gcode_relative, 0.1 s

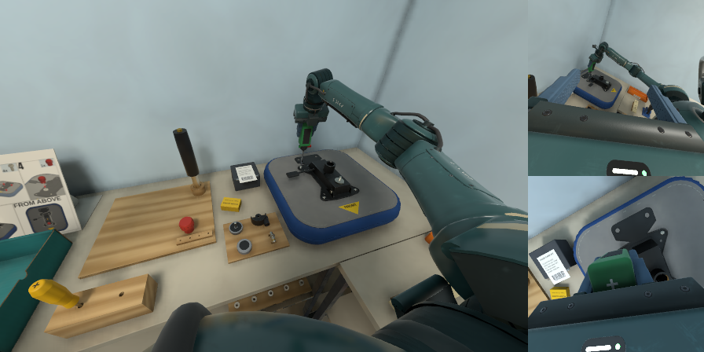R 663 -414 262, 32 -12 -94, -30 -95 2, 42. L 377 207 581, 25 -97 -7, -95 -25 15, 110. Base. Head -21 39. Camera 110 -31 570, 73 -27 -63, -35 -94 0

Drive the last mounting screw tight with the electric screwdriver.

T1 G91 G1 X-0.2 Y0.2 Z-2.6 A0.0 B0.0 C0.0 S33.8
